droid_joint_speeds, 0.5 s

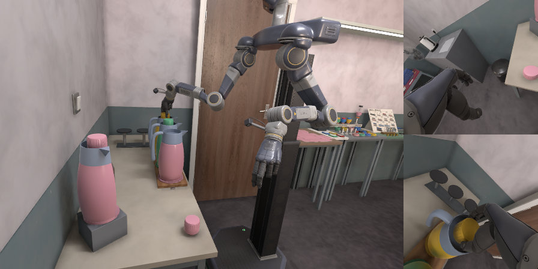R joints -9 37 52 74 -54 -71 44, 497 -473 317, 0 0 -100, 14 -99 0, 53, tips 14 10 124, 24 78 125, 6 79 125, -10 43 56, -22 42 51. L joints -17 -36 43 119 4 -59 34, 270 418 290, -1 0 -100, -67 -74 1, 67, tips 15 -6 124, 24 -87 125, 7 -87 125, -10 -41 65, -22 -39 59. Torso joints 830. Base. Camera 668 1004 635, -28 -92 -29, -96 27 8

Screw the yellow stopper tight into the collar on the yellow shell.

[0.00, 0.01, 0.00, -0.01, -0.02, -0.01, 0.04, 0.61, -0.001, -0.014, 0.004, -0.001, 0.005, 0.001, 0.000, 0.005, 0.003, 0.000, 0.000, 0.000, 0.000, 0.000, 0.000, 0.00, 0.00, 0.00, 0.00, 0.00, 0.00, 0.00, 0.31, 0.000, 0.000, 0.000, 0.000, 0.000, 0.000, 0.000, 0.000, 0.000, 0.000, 0.000, 0.000, 0.000, 0.000, 0.000, 0.000, 0.000, 0.000, 0.000]
